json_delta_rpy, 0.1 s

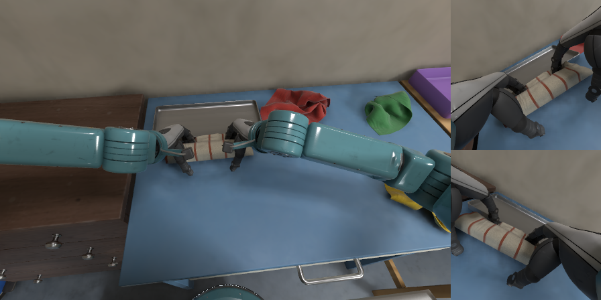R 497 -56 806, -1 31 -95, 100 -2 -2, 80, tips 15 0 124, 21 94 125, 4 94 125. L 496 54 805, -1 -31 -95, -100 2 0, 79, tips 15 0 124, 21 -93 126, 4 -94 126. Base. Head -6 54. Camera 179 -7 1261, 58 -6 -81, -10 -99 0

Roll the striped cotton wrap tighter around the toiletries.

{"right": {"position": {"x": -0.5, "y": 0.0, "z": 0.5}, "grip": 0.69, "thumb": {"thumb_x": 0.1, "thumb_y": -1.4, "thumb_z": 0.1}, "index": {"index_x": 0.1, "index_y": 2.3, "index_z": -0.1}, "middle": {"middle_x": -0.2, "middle_y": -1.4, "middle_z": -0.1}}, "left": {"grip": 0.65, "thumb": {"thumb_x": 0.0, "thumb_y": 1.0, "thumb_z": 0.1}, "index": {"index_x": 0.0, "index_y": -1.5, "index_z": -0.1}, "middle": {"middle_x": 0.0, "middle_y": -2.7, "middle_z": -0.5}}}
